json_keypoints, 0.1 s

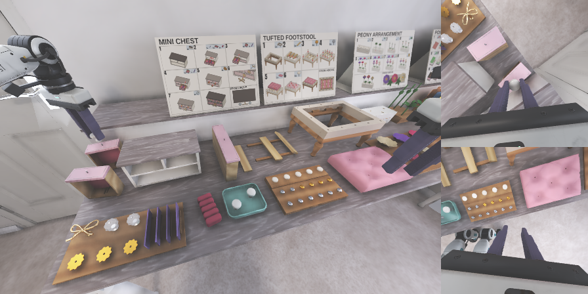R 386 -440 213, 1 0 -100, -15 -99 0, 38. L 576 453 167, 0 1 -100, 27 96 1, 30. Base. Head 0 42. Camera 154 0 491, 74 0 -67, 0 -100 0
{"right": {"points": [384.9, -440.2, 333.0, 390.1, -411.6, 212.9, 381.4, -469.4, 213.0]}, "left": {"points": [575.3, 452.1, 286.6, 582.6, 476.8, 166.9, 569.1, 429.1, 166.4]}, "base": [0.0, 0.0, 0.000], "head": [0.002, 0.734]}

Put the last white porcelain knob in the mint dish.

{"right": {"points": [384.7, -440.2, 333.0, 389.8, -411.7, 212.9, 381.2, -469.2, 213.0]}, "left": {"points": [575.4, 452.0, 290.6, 578.6, 462.5, 170.7, 573.1, 443.3, 170.6]}, "base": [0.0, 0.1, 0.000]}
